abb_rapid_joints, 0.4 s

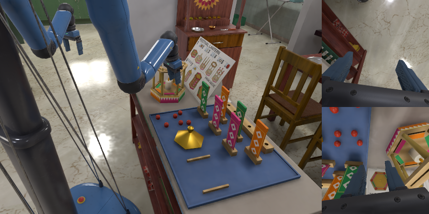R joints -3 11 97 -6 -95 28, 548 -218 1003, 22 -10 -97, 45 89 1, 42. L joints 27 18 96 0 -114 -27, 482 418 1044, 0 0 -100, 0 100 0, 94. Torso joints 845. Base. Camera -376 -631 1535, 72 38 -57, 49 -87 3
T_ROB_R: MoveAbsJ [-2.6,11.0,96.5,-6.1,-94.9,28.0], vmax, fine, tool0;
T_ROB_R: g_MoveTo 42.0;
T_ROB_L: MoveAbsJ [26.7,17.5,96.1,0.0,-113.7,-26.7], vmax, fine, tool0;
T_ROB_L: g_MoveTo 94.0;
Set_torso [845.0];
Set_base [0.0,0.0,0.0];

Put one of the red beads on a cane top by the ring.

T_ROB_R: MoveAbsJ [4.8,-0.6,97.2,-1.8,-76.2,6.0], vmax, fine, tool0;
T_ROB_L: MoveAbsJ [26.7,17.5,96.0,0.0,-113.6,-26.7], vmax, fine, tool0;
Set_base [0.0,0.1,0.0];
